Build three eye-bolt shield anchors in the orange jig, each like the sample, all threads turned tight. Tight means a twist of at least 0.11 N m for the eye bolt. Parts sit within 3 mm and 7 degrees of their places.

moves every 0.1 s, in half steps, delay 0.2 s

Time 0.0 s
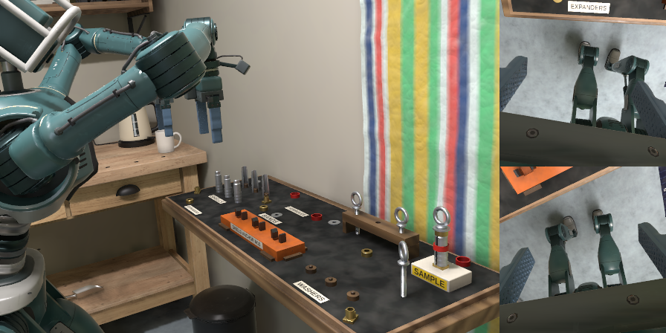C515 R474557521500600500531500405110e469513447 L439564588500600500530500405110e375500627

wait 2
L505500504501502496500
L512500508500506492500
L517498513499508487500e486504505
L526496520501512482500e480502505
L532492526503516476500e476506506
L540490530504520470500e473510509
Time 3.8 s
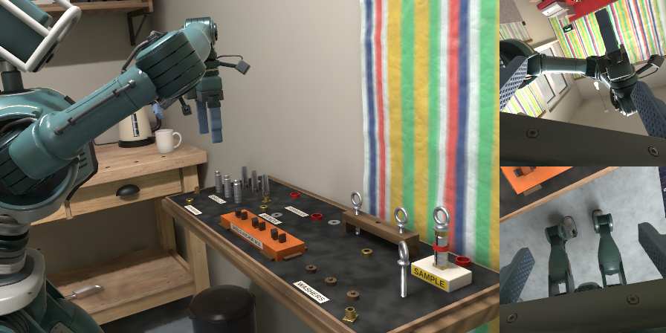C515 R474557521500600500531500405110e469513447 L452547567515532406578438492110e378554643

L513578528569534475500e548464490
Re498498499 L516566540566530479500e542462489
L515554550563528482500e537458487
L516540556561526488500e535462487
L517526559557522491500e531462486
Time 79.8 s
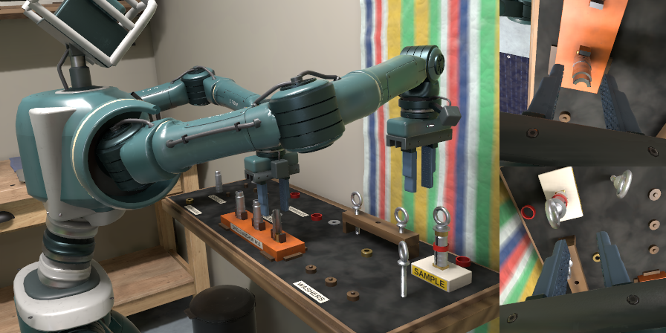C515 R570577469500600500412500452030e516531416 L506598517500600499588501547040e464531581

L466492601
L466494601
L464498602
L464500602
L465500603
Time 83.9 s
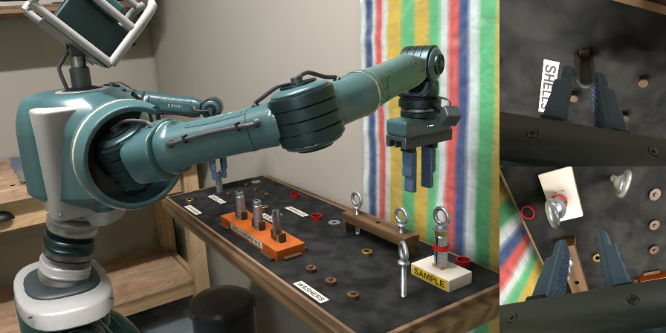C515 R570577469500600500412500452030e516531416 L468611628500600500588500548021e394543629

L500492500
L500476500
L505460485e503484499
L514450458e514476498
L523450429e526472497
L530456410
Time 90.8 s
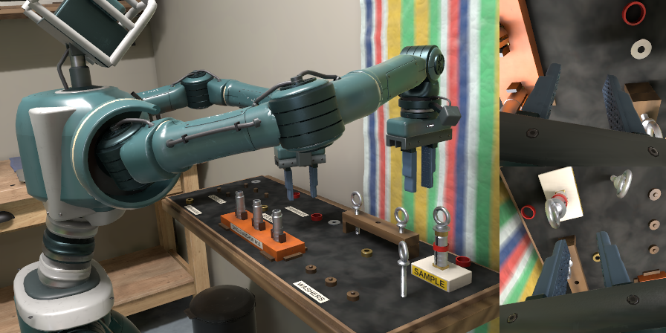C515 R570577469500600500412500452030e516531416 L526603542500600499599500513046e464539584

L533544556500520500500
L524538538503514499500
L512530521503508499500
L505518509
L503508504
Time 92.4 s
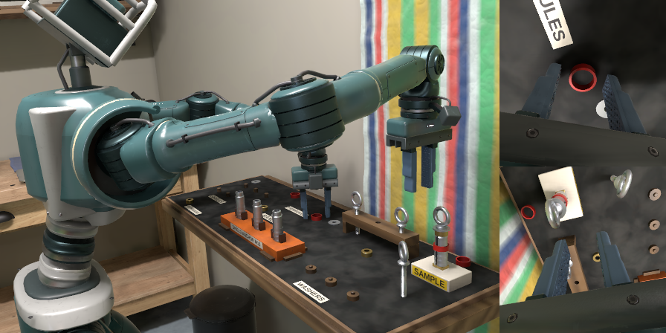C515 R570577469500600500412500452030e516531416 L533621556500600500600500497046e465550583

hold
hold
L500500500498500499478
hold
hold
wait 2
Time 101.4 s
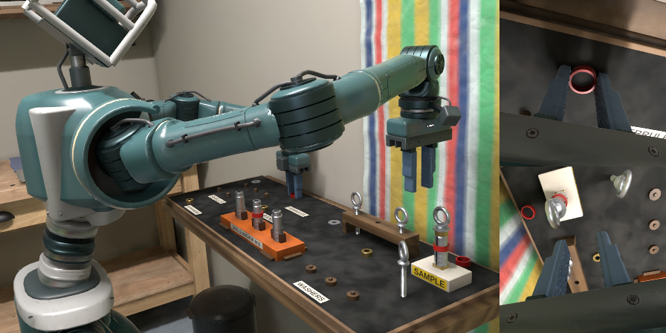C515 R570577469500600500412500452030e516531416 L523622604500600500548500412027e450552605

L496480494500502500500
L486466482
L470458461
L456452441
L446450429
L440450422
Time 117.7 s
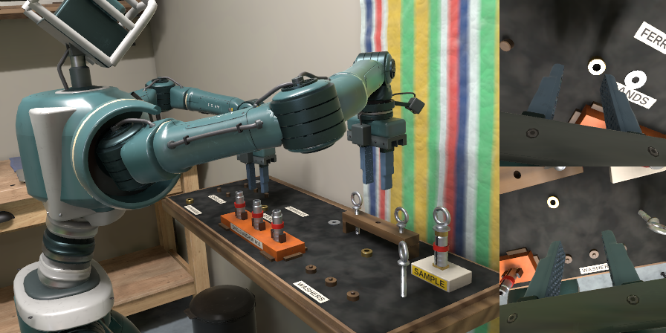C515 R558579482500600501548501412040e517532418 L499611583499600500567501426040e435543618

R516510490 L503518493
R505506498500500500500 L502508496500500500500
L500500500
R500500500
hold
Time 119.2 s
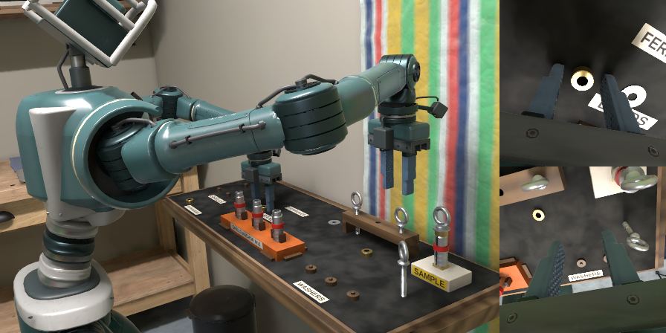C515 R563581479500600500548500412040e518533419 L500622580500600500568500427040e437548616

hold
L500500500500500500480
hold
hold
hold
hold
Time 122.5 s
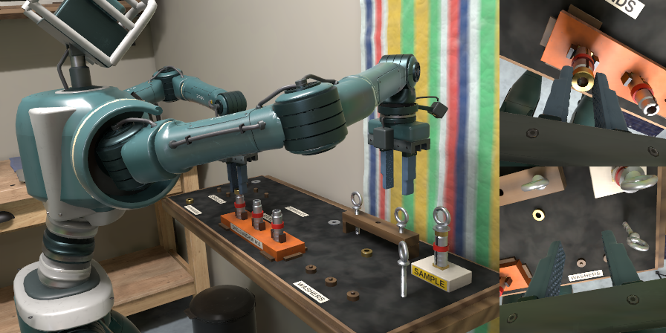C515 R563581479500600500548500412040e518533419 L486599553500600500568500427022e441535612

L500504500
hold
L500502500
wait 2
L500502500500500500513
hold
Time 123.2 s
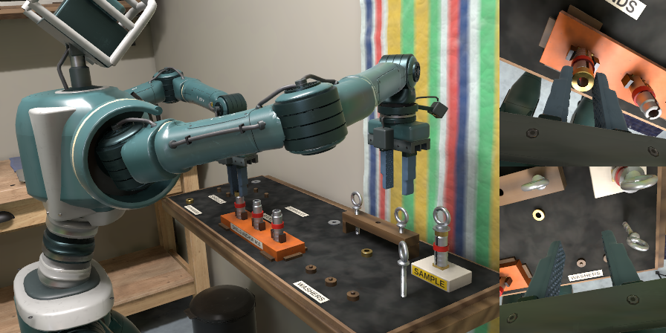C515 R563581479500600500548500412040e518533419 L486601553500600500568500427022e441535612

hold
hold
L500492500
L500478500
L491466518
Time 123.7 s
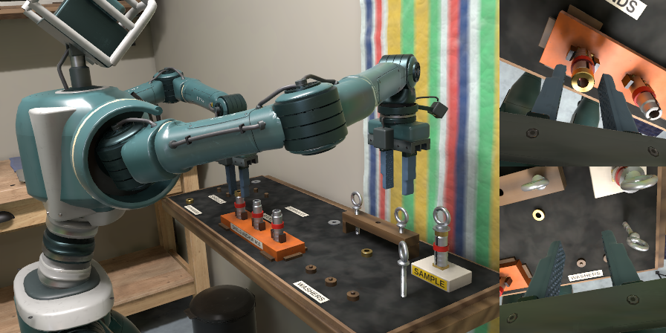C515 R563581479500600500548500412040e518533419 L486600553500600500568500427035e441535612

L479464548
R497502505500502500500 L468466575
R494504513500504500500 L458472591
R488518521500508500500 L456478601e400498545
R482540532500512500500 L454484604
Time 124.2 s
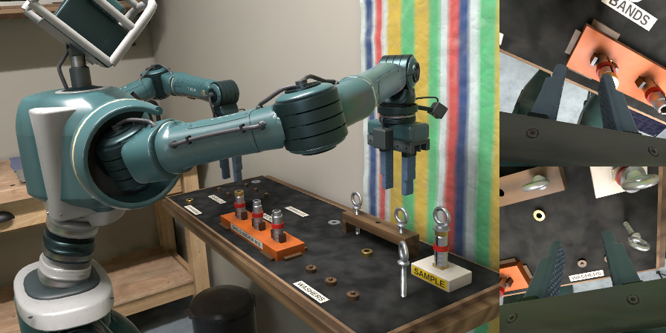C515 R563581480499600500547500412040e518533419 L479592567500600499568499427035e427533621

R478562540500516500500 L455488602
R476578549500518500500 L455492602
R476584550500518500500 L455496602
R475586546500518500500e514518531 L455498602
R479580539500516500500e511518528 L458502595
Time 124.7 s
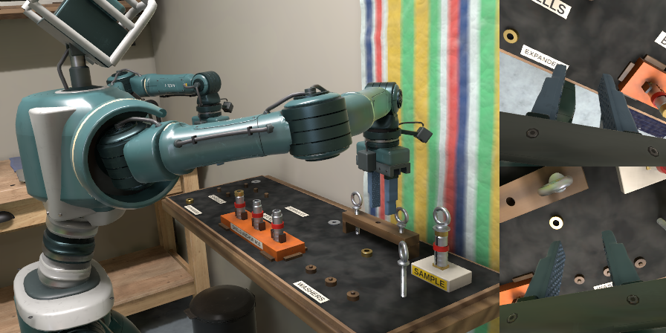C515 R557598491499600500534500406040e521538424 L467589595500600499568499427035e399536628

R482566532501512498500 L464508583
R488552521500508500500 L473514560
R494536513500504500500 L483516539
R498522504 L492514521
hold
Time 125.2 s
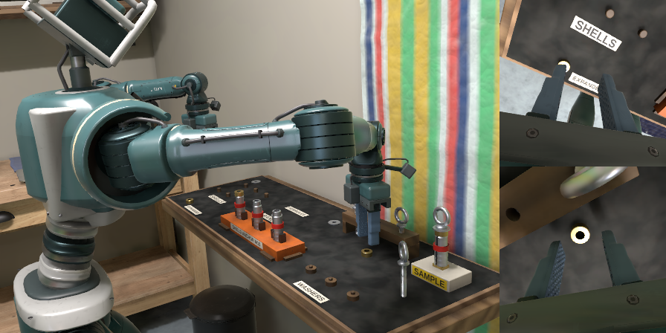C515 R552615498499600500524500403040e524543431 L458591614500600499568499427035e385541628

R500500500
hold
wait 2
R500510500
R499518502
R499524502
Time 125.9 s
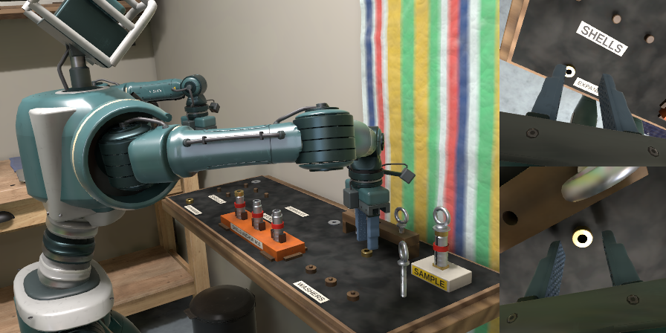C515 R552616498499600500524500403040e524543431 L458592615500600500568500427035e384541628

R500524500
R498520499
R500510500
R500504500
hold
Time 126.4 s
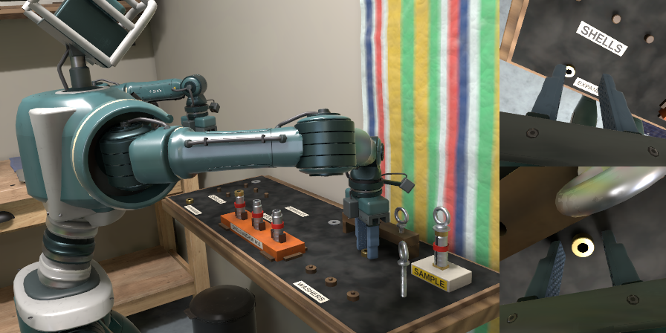C515 R552622498499600500524500403040e524546432 L458592615500600500568500427035e384541628

hold
hold
R500500500500500500479
hold
hold
hold
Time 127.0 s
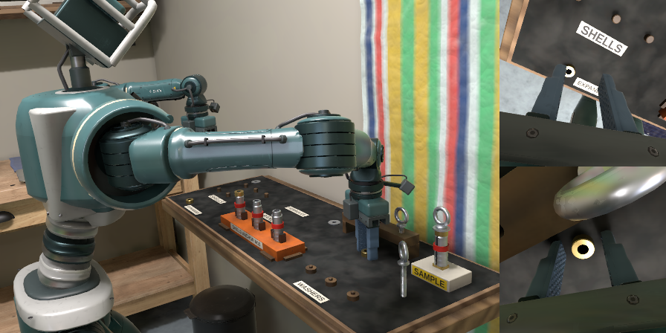C515 R552622498499600500524500403030e524546432 L458592615500600500568500427035e384541628

hold
hold
R500494500
R497482501
R488468507
R472454517
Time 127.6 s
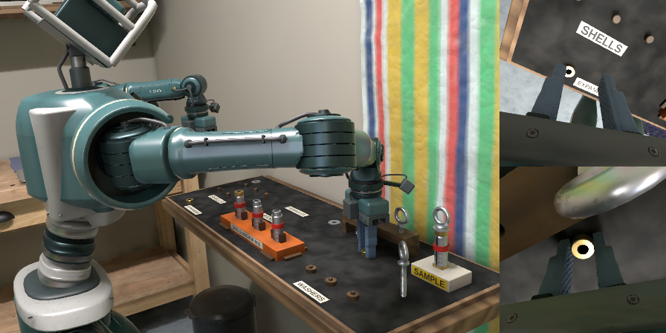C515 R552620498499600500524500403022e524545431 L458592615500600500568500427035e384541628

R452446530
R436446540
R426452546
R424456547e503468530
R420460550e503470535
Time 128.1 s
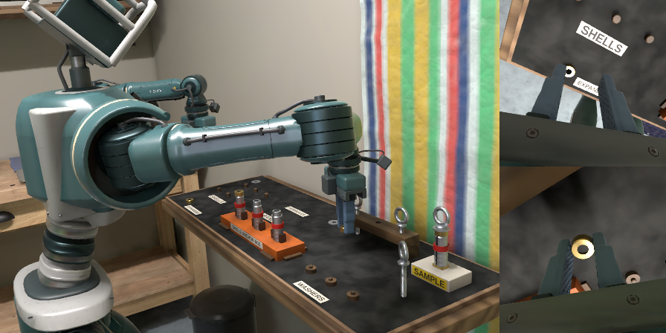C515 R538607507500600500524500403022e524539434 L458592615500600500568500427035e384541628

R420464550e503476539
R417468551502500501500
R418470554
R417474553
R417478551
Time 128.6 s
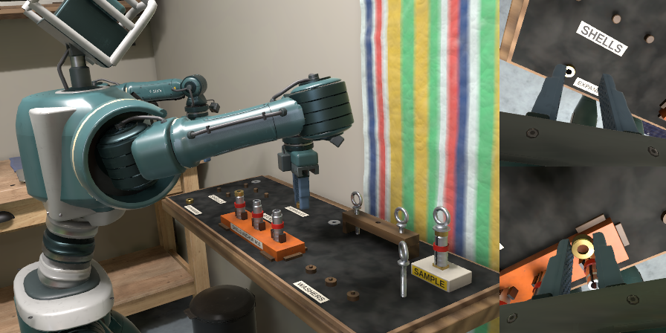C515 R516597520499600500524500403022e525532445 L458592615500600500568500427035e384541628

R424484546
R436492540
R454500531e492486543
R471508519e495494529
R485510508
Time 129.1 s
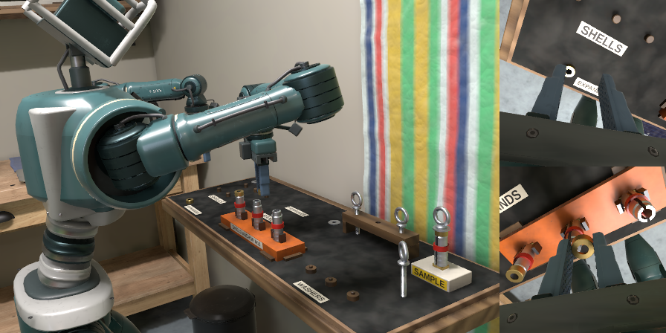C515 R498594531499600500524500403022e523529461 L458592615500600500568500427035e384541628

hold
hold
hold
R501506503
R501514503
R501516503
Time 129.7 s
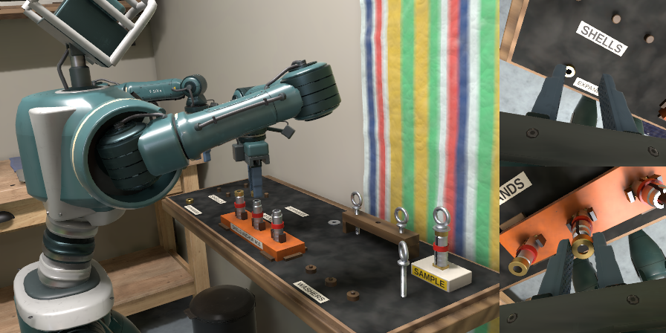C515 R496596532499600500524500403022e523529463 L458592615500600500568500427035e384541628

R500512500
R500510500
R500508500
R500508500
R500508500
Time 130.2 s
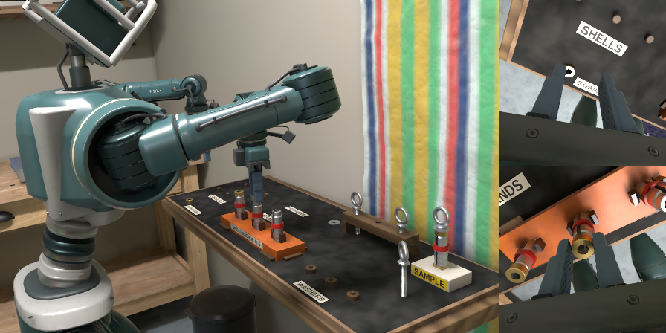C515 R496599533499600500524500403022e524531463 L458592615500600500568500427035e384541628

R500508500
R500506500
R500504500
hold
R500502500
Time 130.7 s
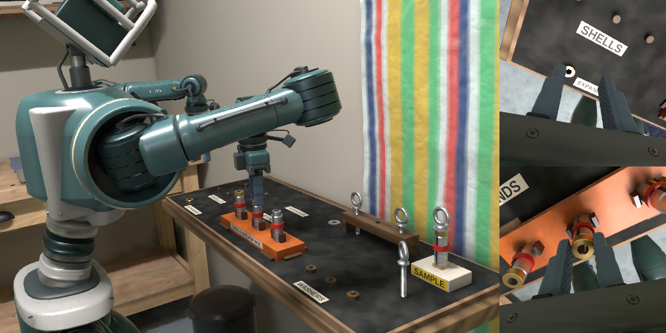C515 R496601533499600500524500403022e524532464 L458592615500600500568500427035e384541628

hold
hold
R500500500500500500512 L500500500500500500506
hold
hold
hold
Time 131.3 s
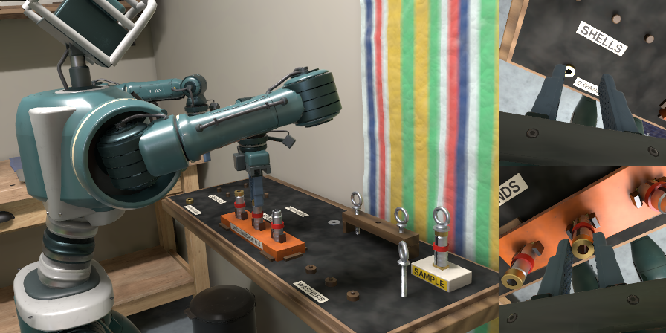C515 R496601533499600500524500403032e524532464 L458592615500600500568500427041e384541628

R500494500
R500480500
R514466489
R538460472
R559460453
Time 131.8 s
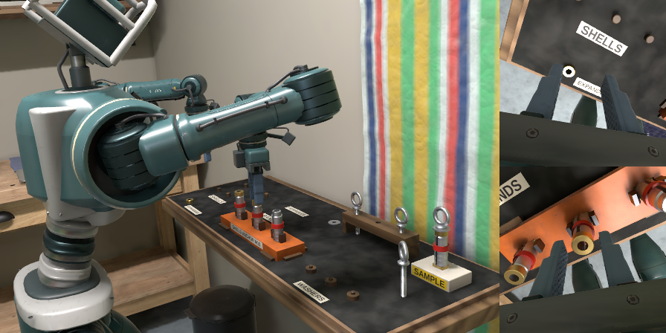C515 R497597532499600500524500403034e524530462 L458592615500600499568500427041e384541628

R573464442
R580468436
R582472436e493494423
R583476434498500499500
R583476434
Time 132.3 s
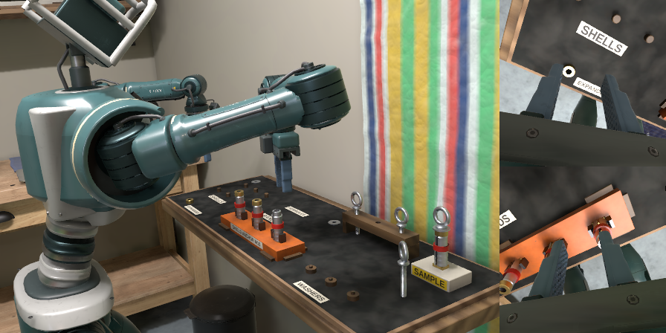C515 R516588517499600501524501403034e524529442 L458592615500600499568500427041e384541628

R583478434 L496502498
R585480435 L491508496500502500500
R585482435 L483522489
R583482434e487500463 L474540485
R583486434 L467558482
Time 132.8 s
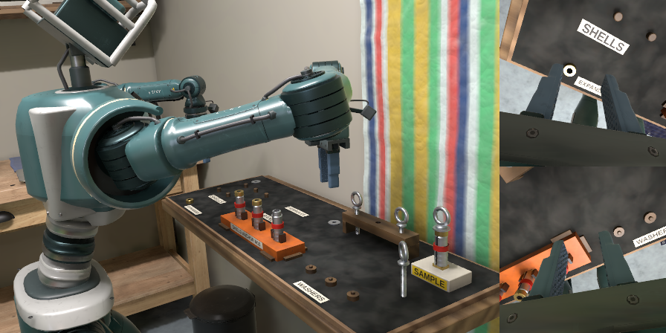C515 R539582500499600500524500403034e521531426 L456594614500600500568500427041e382542628

R582488436 L463570480500498500500
R576494439 L467570482
R566498447 L474562485
R550506462 L482546491
R534512476 L489530495
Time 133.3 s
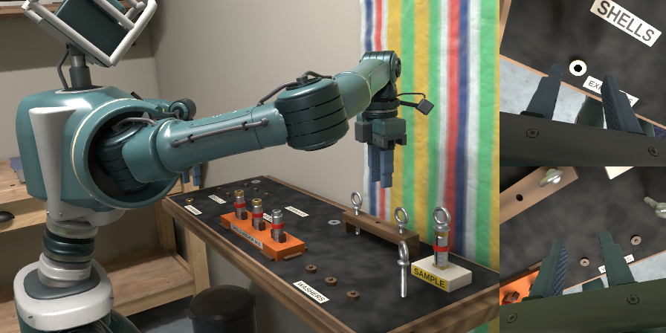C515 R560579483499600500524500403034e519532421 L447611609500600500569500427041e375547627

R517510488 L495518497
hold
hold
R500500500
hold
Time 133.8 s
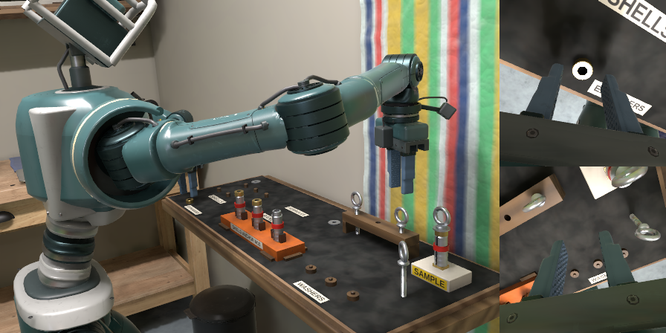C515 R565581480500600500524500403034e519533420 L445616609500600500569500427041e374548627

L500504500
L500514500
L500522500
L500524500
L500520500e504496502
L502514501
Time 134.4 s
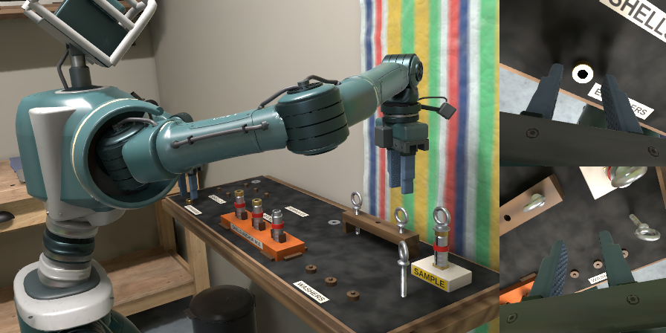C515 R565581480500600500524500403034e519533420 L445619609500600500569500427041e375549627

R500502500 L500508500
hold
hold
hold
L502500501500500500478
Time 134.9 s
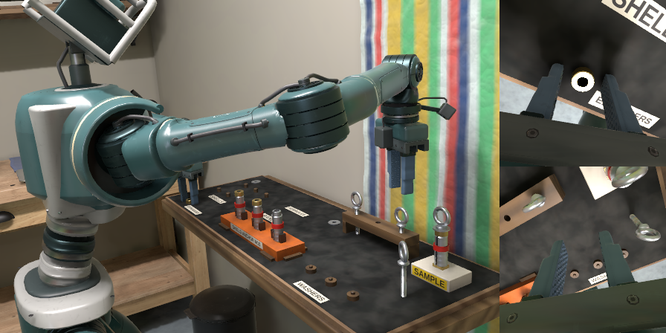C515 R565581480500600500524500403034e519533420 L445622609500600500569500427041e375548627

hold
L500500500
hold
hold
hold
hold
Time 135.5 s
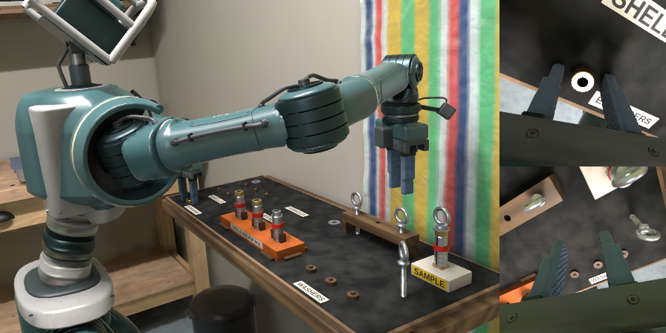C515 R565581480500600500524500403034e519533420 L446622609500600500569500427031e376548627

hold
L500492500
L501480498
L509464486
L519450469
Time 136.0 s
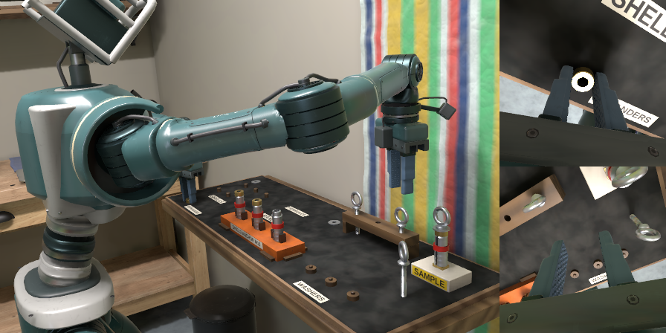C515 R565581480500600500524500403034e519533420 L446620609500600500569500427022e375548627

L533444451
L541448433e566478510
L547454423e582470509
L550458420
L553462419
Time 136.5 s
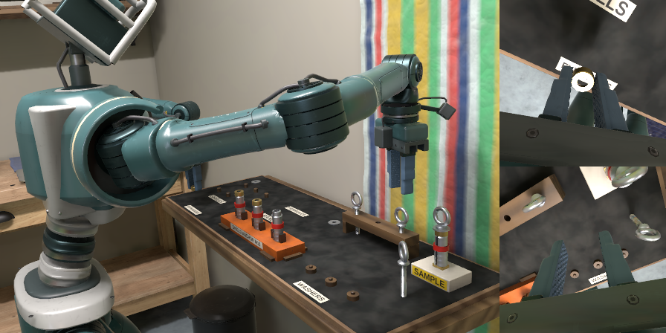C515 R565581480500600500524500403034e519533420 L455606594500600500569500427023e389543629

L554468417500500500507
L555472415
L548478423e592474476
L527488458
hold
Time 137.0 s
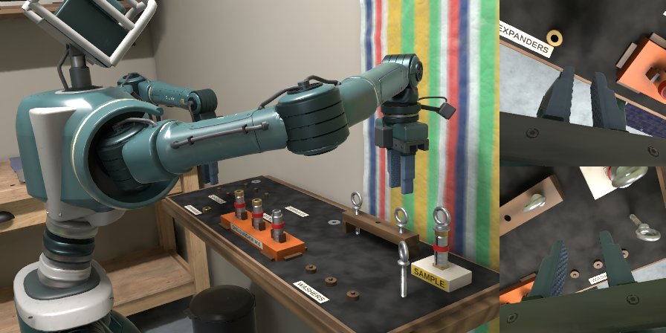C515 R565581480500600500524500403034e519533420 L469598572499600501569501427019e417536625

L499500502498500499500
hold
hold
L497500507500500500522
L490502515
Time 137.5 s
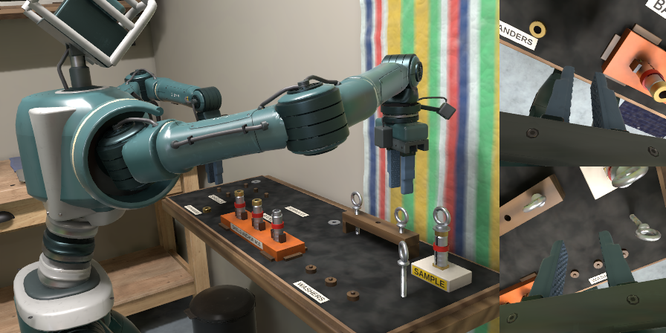C515 R565581480500600500524500403034e519533420 L470597571500600500569500427020e418535624

L482516527
L477534538
L472552544
L471560546
L475556541
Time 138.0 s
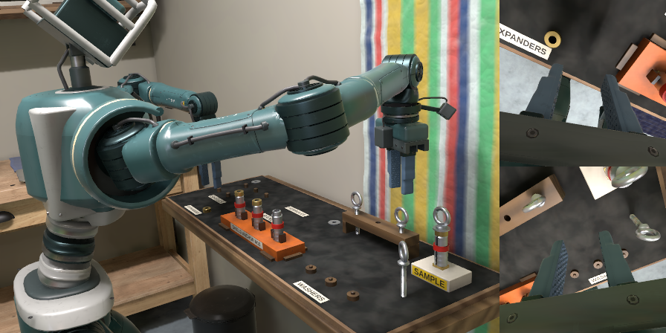C515 R565581480500600500524500403034e519533420 L465604579500600500569500427042e409540627

L481546531
L489534517500500500500
L496522509
L498510504
hold
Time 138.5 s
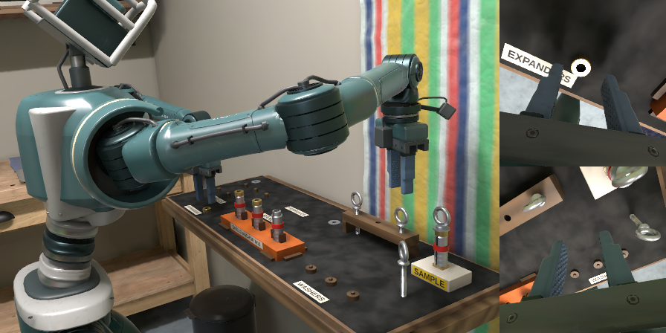C515 R565581480500600500524500403034e519533420 L461615586500600500569500427042e401545629

L500500500
hold
L500502500
L500510500
L500518500
L500522500
L501522498
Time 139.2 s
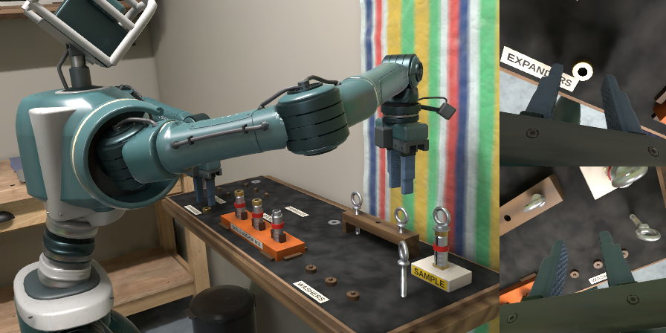C515 R565581480500600500524500403034e519533420 L461617586500600500569500427042e401546629

L500518500
L500512500
L500506500e501496503
Le502496501
hold
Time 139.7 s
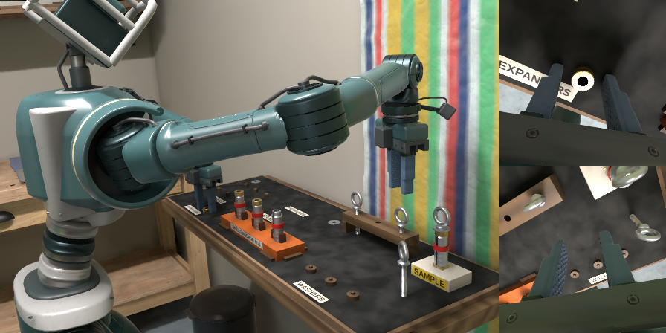C515 R565581480500600500524500403034e519533420 L460622586500600500569500427042e402548629

hold
L500500500500500500478
hold
hold
hold
